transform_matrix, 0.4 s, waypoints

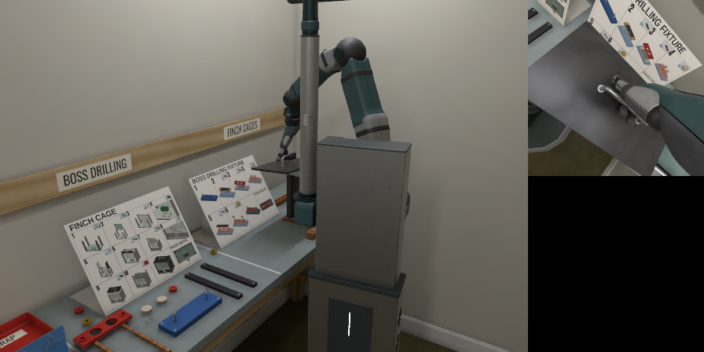R 281 343 330, -10 -59 -80, 13 79 -60, 0, tips 63 97 79, 22 58 89, 5 58 90. Base. Camera -1235 -264 798, 85 43 -31, 44 -90 -2
matrix: -0.986 0.134 -0.102 0.281 0.168 0.787 -0.594 0.343 0.000 -0.603 -0.798 0.330; gripper: 0.000; thumb: 0.063 0.097 0.079; index: 0.022 0.058 0.089; middle: 0.005 0.058 0.090
base: 0.000 0.000 0.000

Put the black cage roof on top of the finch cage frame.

matrix: -0.979 0.162 -0.120 0.372 0.202 0.787 -0.582 0.331 0.000 -0.595 -0.804 0.325; thumb: 0.062 0.097 0.079; middle: 0.005 0.058 0.091
